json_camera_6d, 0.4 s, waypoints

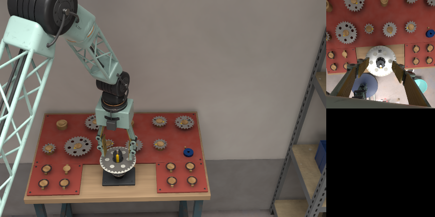R -174 165 1643, -3 76 65, 99 13 -11, 92. Base. Camera 1343, 3 -76 -65
{"arm": {"position": [-0.174, 0.165, 1.643], "rotation": [0.162, -0.642, 0.749, 0.986, 0.126, -0.106], "gripper": 0.092}, "base": [0.000, 0.000, 0.000]}

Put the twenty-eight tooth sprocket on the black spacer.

{"arm": {"position": [-0.201, 0.117, 1.631], "rotation": [0.197, -0.633, 0.749, 0.980, 0.151, -0.130], "gripper": 0.134}, "base": [0.000, 0.000, 0.000]}
